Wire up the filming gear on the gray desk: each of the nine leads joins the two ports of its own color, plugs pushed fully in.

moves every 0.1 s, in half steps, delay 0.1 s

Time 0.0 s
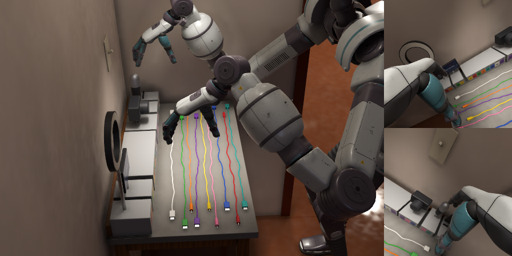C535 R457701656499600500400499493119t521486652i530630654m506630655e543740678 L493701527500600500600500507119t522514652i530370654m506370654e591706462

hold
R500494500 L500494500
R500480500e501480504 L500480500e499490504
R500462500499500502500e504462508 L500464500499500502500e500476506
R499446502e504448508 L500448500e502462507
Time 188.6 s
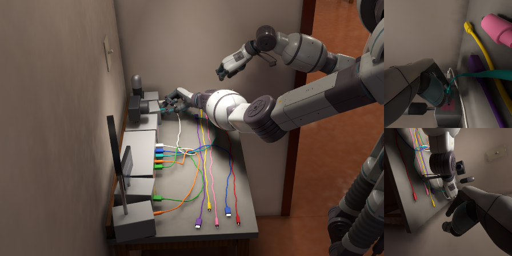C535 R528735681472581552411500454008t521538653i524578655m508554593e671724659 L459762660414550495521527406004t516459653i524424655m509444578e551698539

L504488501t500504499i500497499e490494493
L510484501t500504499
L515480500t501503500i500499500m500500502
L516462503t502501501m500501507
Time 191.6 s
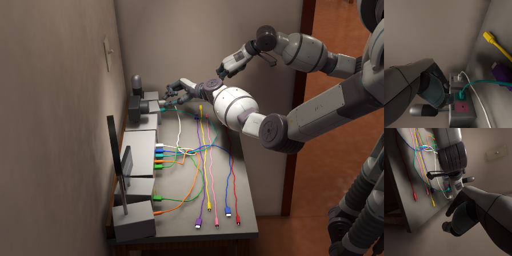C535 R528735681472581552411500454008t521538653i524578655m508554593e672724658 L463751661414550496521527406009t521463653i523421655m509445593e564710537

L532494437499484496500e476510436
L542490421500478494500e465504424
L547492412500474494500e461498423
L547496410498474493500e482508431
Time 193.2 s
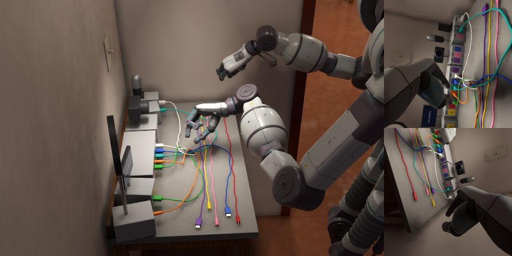C535 R528735681472581552411499454008t521538653i524578655m508554593e672724659 L492747586445565447579521443009t521463653i523421654m509445593e569725488

L535506402502470494500e547524463
L535506402502470494500
L533506401501472496500
L533506401501472496500
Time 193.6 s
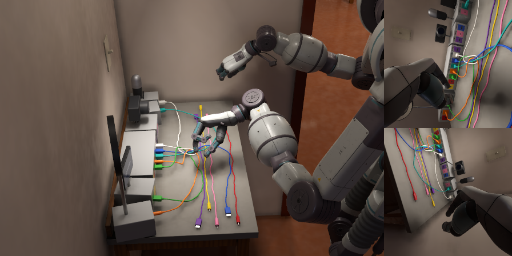C535 R528734681472581552411499454008t521538653i524578655m508554593e672724659 L500748565459569440590519461009t521463653i523421654m509445593e579730479

L533508401504472495500e554518460
L534508404504472495500e589532478
L535510402503472497500e619540495
L535512402503472497500e631540510
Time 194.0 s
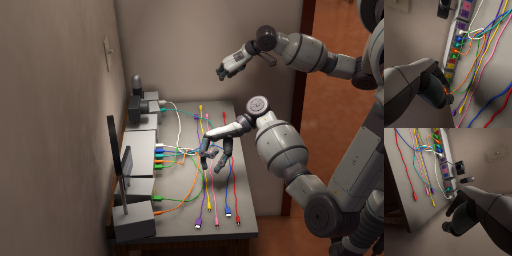C535 R528735681472581552411499454008t521538653i524578655m508554593e672724659 L508749544474572436596517479009t521463653i523421654m509445593e592734470

L536512400503472497500e627532515
L534514404503472497500e600518502
L525510422503478499500e573510500
L516508442500484500500e558508508
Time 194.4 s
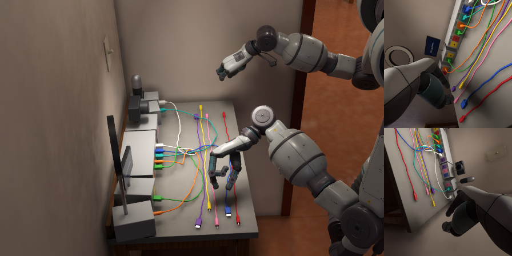C535 R528735681472581552411499454008t521538653i524578655m508554593e672724659 L516752523489575435599514499009t521463653i523421654m509445593e617741471

L512508470e539506510
L505502491
hold
hold
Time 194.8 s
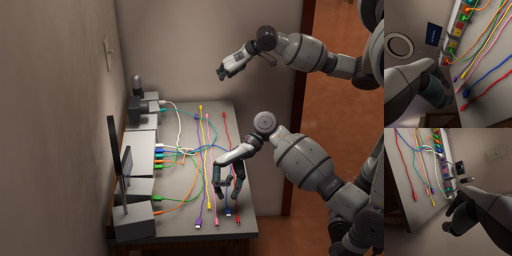C535 R528734681472580552411499454008t521538653i524578655m508554593e671724658 L519753516493576435599514506009t521463653i523421654m509445593e625742472

hold
hold
L499512502492498500500
L498528506482496498500t500499500
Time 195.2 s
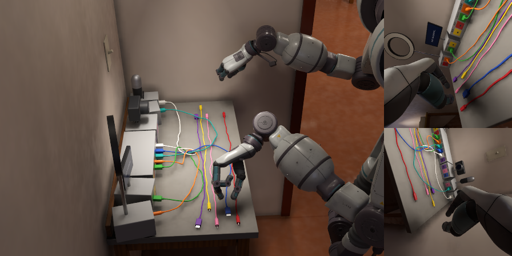C535 R528735681472581552411500454008t521538653i524578655m508554593e671724658 L519753516493575435599514506009t521463653i523421654m509445593e625742472

L497542510471496497500t500497500i500502500m500500499
L497548510465496497500t500499500i500500501m499500500
L498548508469496499500t500497499i500503499m500500499
L500542506477496499500t500501500i500499500m500500501
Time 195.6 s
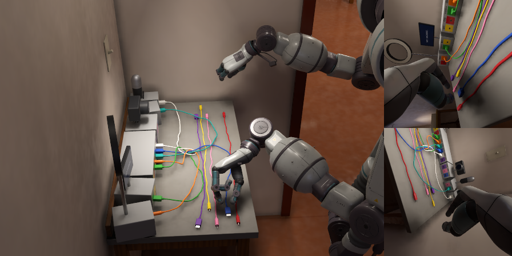C535 R528735681472581552411500454008t521538653i524578655m508554593e671724658 L519760516496562421599514507007t521461653i523422655m509445593e622742476

L499532504488500498500i500499500
L497524501496504499500
L496518499
L499516497
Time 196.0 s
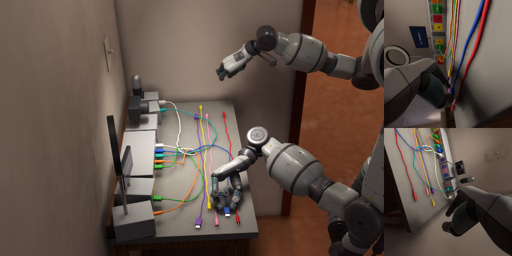C535 R528735681472581552411500454008t521538653i524578655m508554593e671724658 L518767517497552415599514506007t521462653i523422655m509445593e620742478

L500510500500502500500e497500491
hold
Lt505502501
L499504497502500501500t505500501i500501500
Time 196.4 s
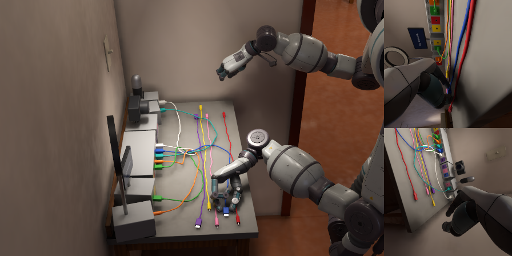C535 R529735681472581552411500454008t521538653i524578655m508554593e672724658 L518769517496552415599514504007t517461652i523422655m509445593e620742477

Lt504496501i500504500
Li500505500
Lt505495500i501505500
Lt504498500i500502500m500500499
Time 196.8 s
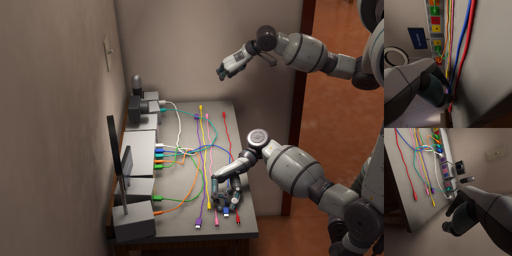C535 R529735681472581552411499454008t521538653i524578655m508554593e672724659 L518769517496552415599514504005t517460653i523424655m509445593e620742478

Lt505493498i501507498m500500498
Lt505487496i502511496m500501496
Lt505484496i502514495m500501496
Lt505486496i502514495m500500496
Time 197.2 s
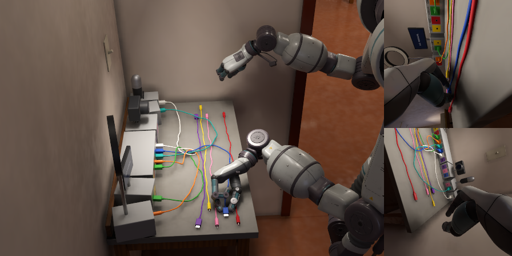C535 R528735681472581552411500454008t521538653i524578655m508554593e671724659 L518769517496552415599514504002t517457653i524425655m509446590e620742477

Lm500500496
Lm500500496
hold
Lm500500496
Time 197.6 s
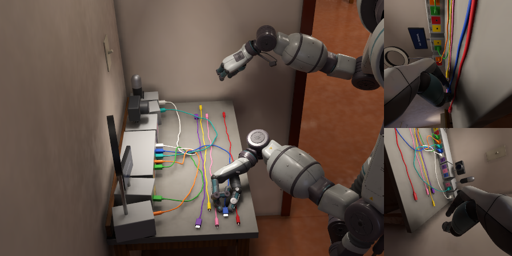C535 R528735681472581552411499454008t521538653i524578655m508554593e671724659 L518769517496552415599515504001t517457653i524425655m509446585e620742477

L501502498
L500496500m500500496
L501488503
L500476508t504489497i502512496m500499497
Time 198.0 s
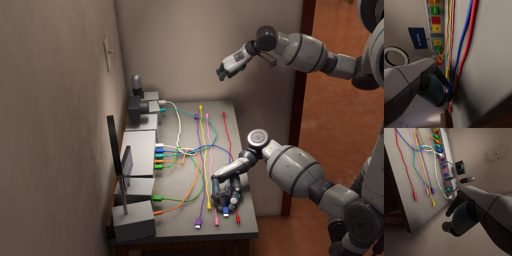C535 R528735681472581552411500454008t521538653i524578655m508554593e671724659 L518768517496552415599514504001t518457653i524425655m509446581e620742477

L498466514500502500500t502493499i501508498
L489462534500510500500t502495499i501507498m500499499
L481462555500520500500
L472462575500528500500t502493498
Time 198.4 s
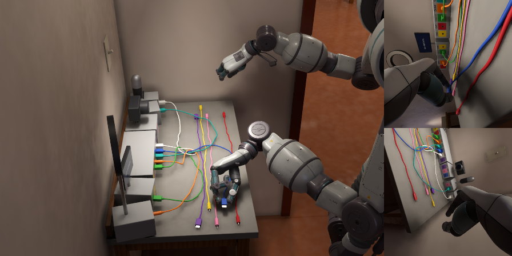C535 R528734681472580553411499454008t521538653i524578655m508554593e671724659 L516761523492553415599514499003t519458653i524425655m509445579e618742479

L466462588500534500500t501492498e462494513
L464464594500538500500e458494512
L464468594500538500500t501491498i501509498e461494511
L464474594500540500500t502490497i502510497e462494513
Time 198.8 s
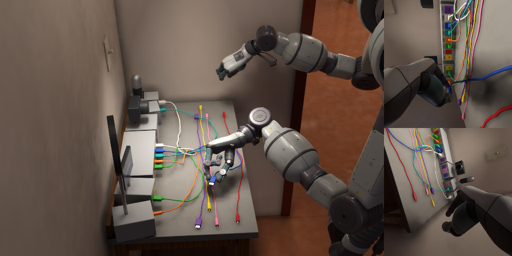C535 R528735681472581552411500454008t521538653i524578655m508554593e671724658 L507753544468552421595514471003t519458653i524425655m509445579e609741483

L462474595502540501500t502488497i502512497e459490510
L462482595503540499500t502487496i502513496e459490510
L462484595502540501500t502486496i502514496e457488510
L462492595502540501500i502514495e456488507
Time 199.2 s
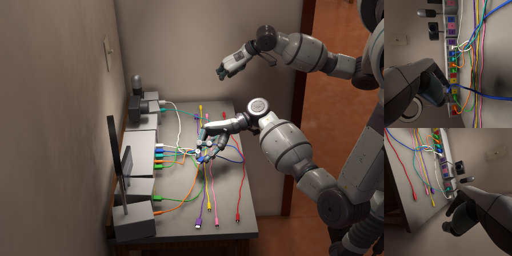C535 R528734681472580553411500454008t521538653i524578655m508554593e671724659 L499748562450552431585514449002t518458653i524425655m509445579e602740486

L460496594502540501500e454486506
L462500593503542499500e452484506
L462502593503542499500e450482505
L463506591503540499500e450480505
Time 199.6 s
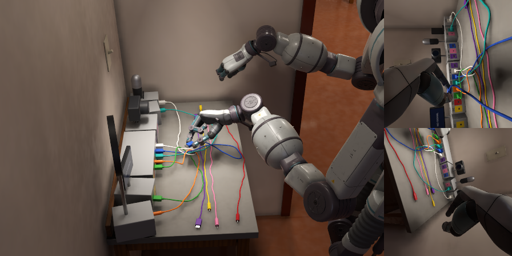C535 R528734681472580553411500454008t521538653i524578655m508554593e671724658 L491747583432552448567514427002t518458653i524426655m509445579e592737489

L465512592503540499500e450478507
L467512592502542501500e448476507
L467514592502542501500e443472507
L461516590503542499500
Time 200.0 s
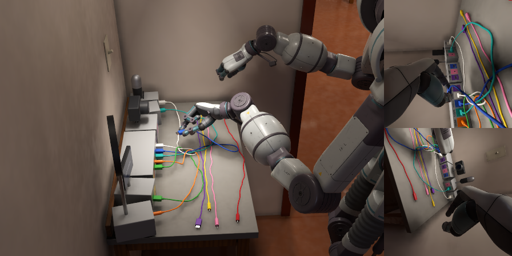C535 R528735681472580553411500454008t521538653i524578655m508554593e671724658 L483749604420551469543514411002t518458653i524426655m509445579e581732492

L455514591503542499500
L451516589503540499500
L450516587503540499500
L458514573501534498500
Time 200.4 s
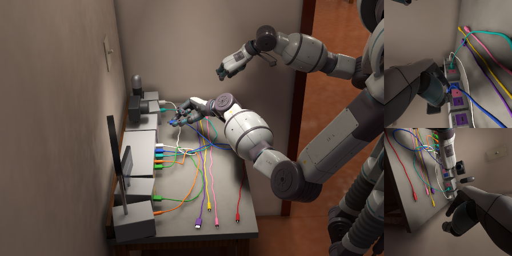C535 R528734681472580553411500454008t521538653i524578655m508554593e671724658 L473752624414551493517514402002t517458653i524426655m509445579e568725497

L469510551501524498500
L485506527503514499500
hold
L499500497501502498500
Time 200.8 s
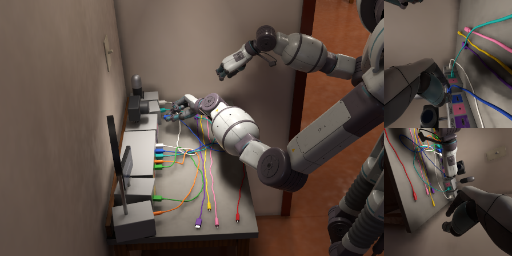C535 R528735681472581552411500454008t521538653i524578655m508554593e671724658 L468754634414552505502514401002t517458653i524426655m509445579e559717502

hold
hold
hold
hold
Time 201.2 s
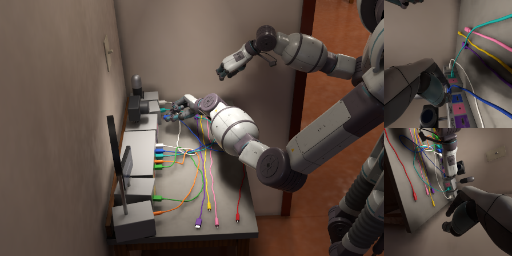C535 R528735681472581552411500454008t521538653i524578655m508554593e671724658 L468754634415552506502514401002t517458653i524426655m509445579e558717501

hold
hold
hold
hold
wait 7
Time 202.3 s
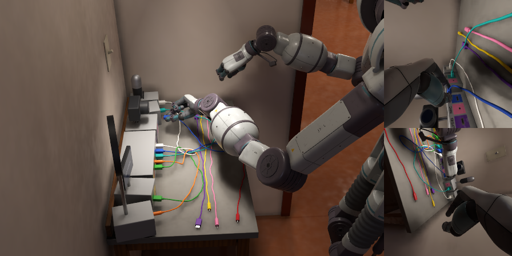C535 R528735681472581552411500454008t521538653i524578655m508554593e671724658 L468754634415552506502514401002t517458653i524426655m509445579e558717501

hold
hold
hold
hold
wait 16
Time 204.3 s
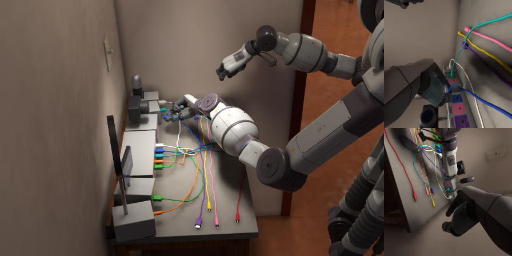C535 R528735681472581552411500454008t521538653i524578655m508554593e671724658 L468754634415552506502514401002t517458653i524426655m509445579e558717501

hold
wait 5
L501518498501494498500
L500536494501488498500t504481494i503518494
L499538496501490498500t503480493i503519493
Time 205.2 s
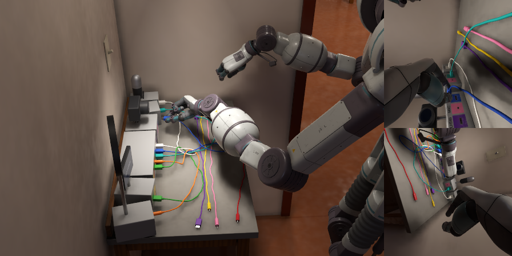C535 R528734681472580552411500454008t521538653i524578655m508554593e671724658 L468757633415553503505514401002t518458653i524426655m509445579e559717502

L494524500
L489512501
L489510496
L490504499
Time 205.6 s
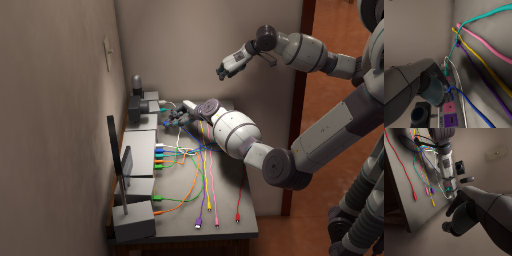C535 R528734681472581552411499454008t521538653i524578655m508554593e671724659 L466762633415553501508514401001t516457652i524426655m509445579e563720505

L491500501t506481494
L491500501
L492500500
L494500498
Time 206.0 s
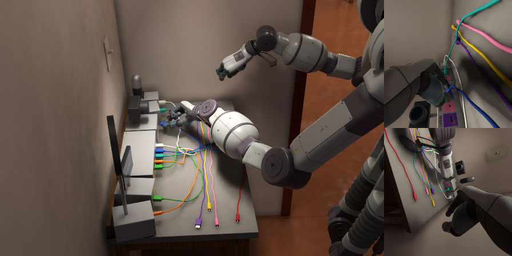C535 R528735681472581552411499454008t521538653i524578655m508554593e671724658 L464762633415553501508514401001t516457652i524426655m509445579e562719506

L496500499
L497500501
L499500504
L500500506
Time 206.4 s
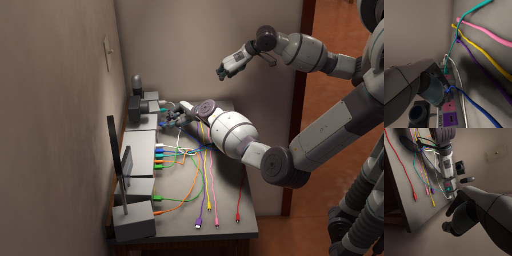C535 R528735681472581552411500454008t521538653i524578655m508554593e671724658 L463762633415553501508514401001t516457652i524426655m509445579e562719506

L498502506
hold
L498500499502500501500
L497500497
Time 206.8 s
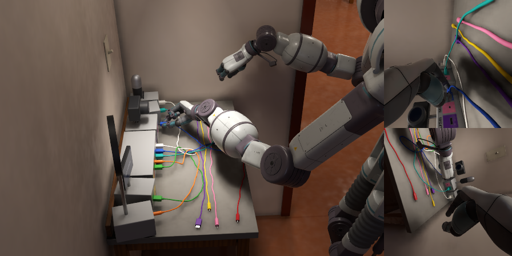C535 R528735681472581552411499454008t521538653i524578655m508554593e672724658 L463762634415553501508515401001t517457652i524426655m509445579e562719508

L495502494502500501500
L495500494504500501500
L495502496
L492502500504500499500
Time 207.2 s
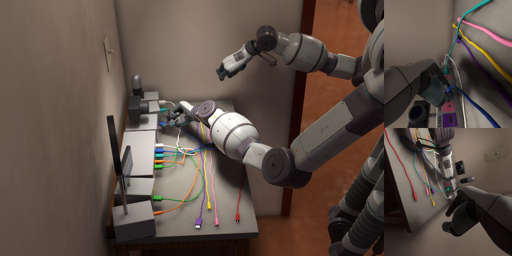C535 R528734681472581552411499454008t521538653i524578655m508554593e672724658 L463762633415553502508517402001t517457653i524426655m509445579e563720507

L491500501506500500500
L491502501e499500502
hold
hold
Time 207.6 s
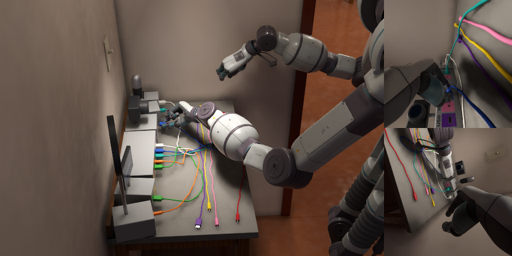C535 R528734681472581552411499454008t521538653i524578655m508554593e672724658 L462762633415553504508520402002t517457653i524426655m509445579e563720507

hold
hold
hold
hold
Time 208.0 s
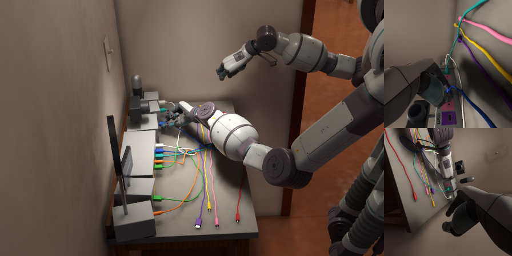C535 R528734681472580552411499454008t521538653i524578655m508554593e671724659 L462762633415553504508520402001t517457653i524426655m509445579e563720507

hold
hold
hold
hold
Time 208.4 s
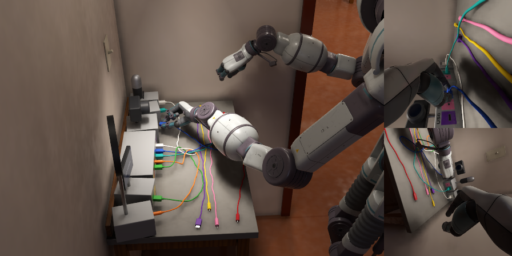C535 R528734681472580552411499454008t521538653i524578655m508554593e671724659 L462762633415553504508520402001t517457652i524426655m509445579e563720507

hold
hold
hold
hold
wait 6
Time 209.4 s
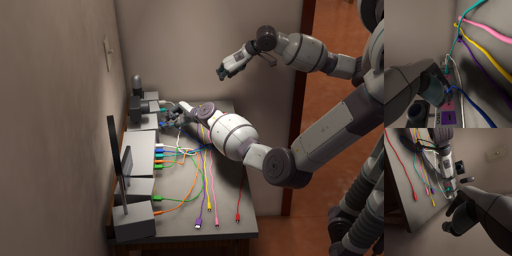C535 R528734681472580552411499454008t521538653i524578655m508554593e671724659 L462762633415553504508520402001t517457652i524426655m509445579e563720507

hold
hold
hold
hold
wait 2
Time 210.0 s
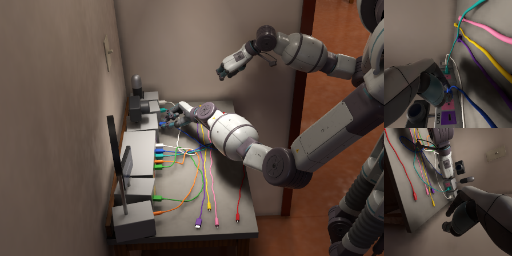C535 R528734681472580552411499454008t521538653i524578655m508554593e671724659 L462762633415553504508520402001t517457653i524426655m509445579e563720507

hold
hold
hold
hold
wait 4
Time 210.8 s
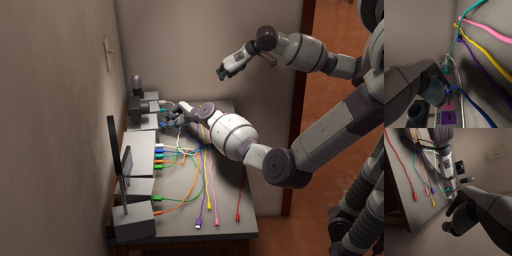C535 R528734681472581552411499454008t521538653i524578655m508554593e671724659 L462762633415553504508520402002t517457653i524426655m509445579e563720507

Lt506481494
hold
hold
hold
